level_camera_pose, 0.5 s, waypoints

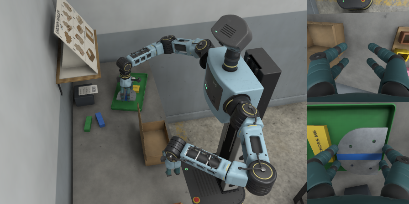R -170 1174 1222, 0 100 0, -10 0 -99, 84, tips 19 -45 131, 19 55 132, -19 55 131, -19 -46 131. L 64 1077 658, -5 97 26, 17 26 -95, 40, tips 19 27 131, 19 -28 131, -19 -28 131, -19 28 131. Base. Camera 1249, -1 72 70, 100 1 0
R457794555500600500490500401084t500500500i500500500m500500500r500500500 L516769414495597526517526405040t500500500i500500500m500500500r500500500 B500500500

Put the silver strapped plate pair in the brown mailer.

R491783520500600500514500401069t500521498i500467500m500466500r500532496 Lt500499500r500499500
